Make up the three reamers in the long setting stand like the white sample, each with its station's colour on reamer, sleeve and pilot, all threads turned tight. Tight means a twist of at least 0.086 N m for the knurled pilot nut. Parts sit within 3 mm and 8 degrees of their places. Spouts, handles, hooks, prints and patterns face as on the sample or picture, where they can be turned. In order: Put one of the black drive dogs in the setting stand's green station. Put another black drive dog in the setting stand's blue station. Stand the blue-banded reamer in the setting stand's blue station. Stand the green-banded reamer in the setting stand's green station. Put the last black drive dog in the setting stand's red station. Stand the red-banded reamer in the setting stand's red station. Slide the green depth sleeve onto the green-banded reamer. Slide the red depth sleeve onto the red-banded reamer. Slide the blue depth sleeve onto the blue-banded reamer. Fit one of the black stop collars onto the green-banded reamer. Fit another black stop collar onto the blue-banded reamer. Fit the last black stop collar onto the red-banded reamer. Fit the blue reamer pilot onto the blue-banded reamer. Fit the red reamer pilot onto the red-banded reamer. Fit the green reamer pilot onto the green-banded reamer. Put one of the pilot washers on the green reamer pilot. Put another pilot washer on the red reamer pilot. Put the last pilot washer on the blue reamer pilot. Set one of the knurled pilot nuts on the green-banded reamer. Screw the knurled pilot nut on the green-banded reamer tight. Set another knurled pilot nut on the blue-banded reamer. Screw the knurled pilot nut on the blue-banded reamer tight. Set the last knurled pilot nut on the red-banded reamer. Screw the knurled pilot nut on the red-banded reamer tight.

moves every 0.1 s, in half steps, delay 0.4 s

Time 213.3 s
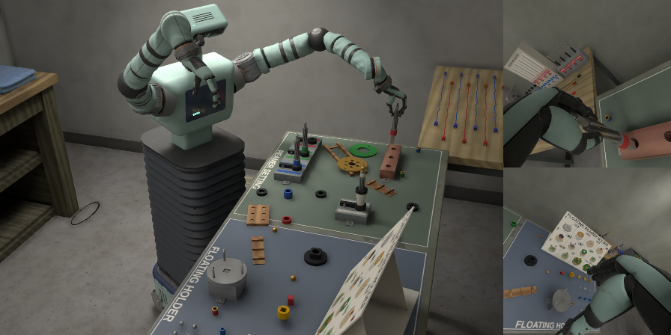C529 R463645607500600500565500424080t513490603i518589604m503590605e404651655 L622717734500600500401500490010t513473604i520448605m506451604e556661795

L389480486500512500500e488478516
L388482484501512502500e487478507
L390482483501514502500e488476501
L396482484501514502500
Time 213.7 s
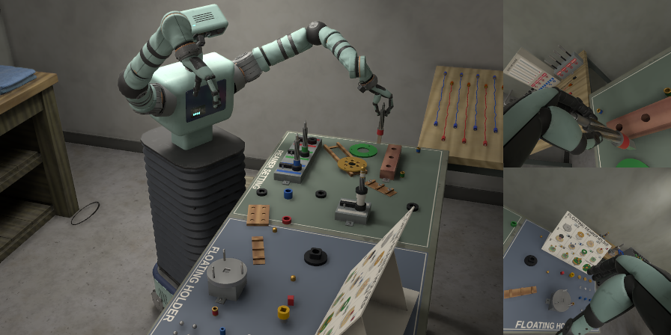C529 R463645607500600500565500424080t513490603i518589604m503590605e404651655 L605715731500600500400500498010t513472604i520448605m506451604e554656802

L405482486501510502500
L423484489501508502500
L442488492501508502500
L462492496
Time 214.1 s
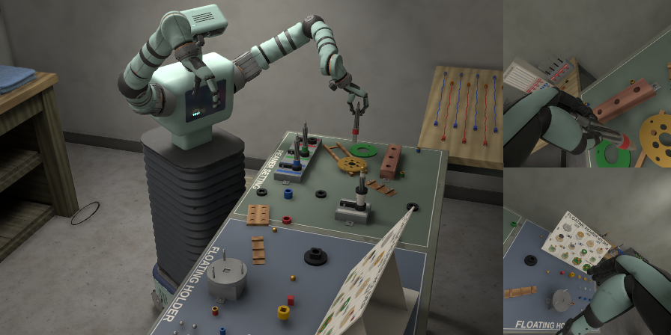C529 R463645607500600500565500424080t513490603i518589604m503590605e404650655 L581711728501600500400501508010t513472604i520448605m506451604e551651804

L479492499
hold
hold
hold
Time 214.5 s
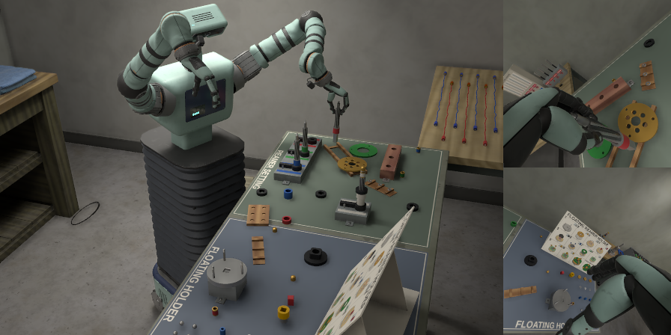C529 R463645607500600500565500424080t513490603i518589604m503590605e404651655 L566709725500600500401500514010t513472604i520448605m506452604e549648802

Lt502488497i499508497
Lm499505499
hold
L499496502
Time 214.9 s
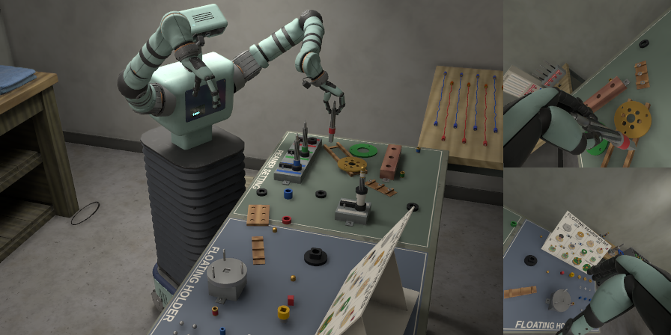C529 R463645607500600500565500424080t513490603i518589604m503590605e404651655 L565709725500600500401500514010t513472604i520448605m506451604e549648802

hold
hold
B500499501
B497495510
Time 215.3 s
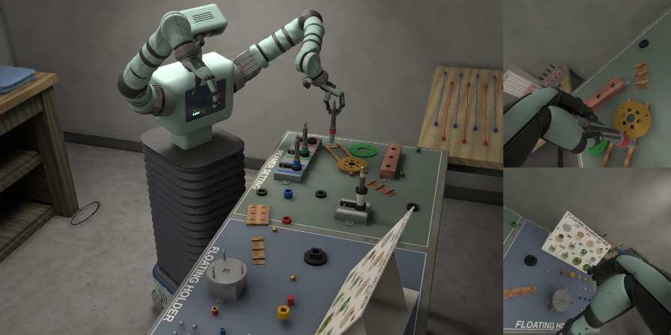C529 R463645607500600500565500424080t513490603i518589604m503590605e404651655 L565709725500600500401500514010t513473604i520448605m505453605e549648802

L496496501 B491486527
B485477544
B481471555
B480468559
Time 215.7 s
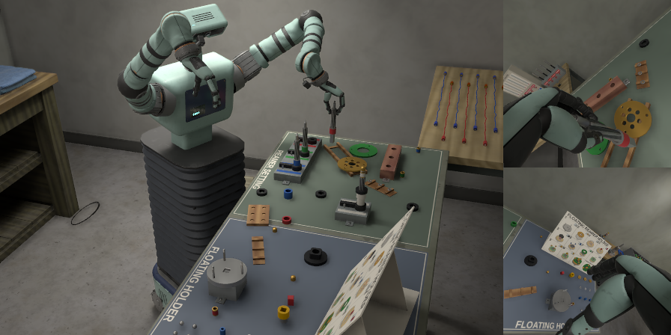C529 R465645607500600500566500425080t513490603i518589604m503590605e404651655 L565709726500600500401500513010t513473604i520448605m505453605e548648803

B481470555
B485476546
Lt500488496i498509497m500503498 B490485530
B496494513
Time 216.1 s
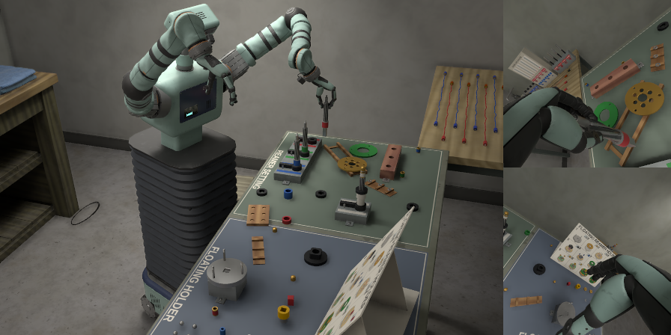C529 R475645612500600500577500436080t513490603i518589604m503590605e408650649 L555709745500600500400500497010t513472604i520448605m505453605e527648818

hold
hold
hold
hold
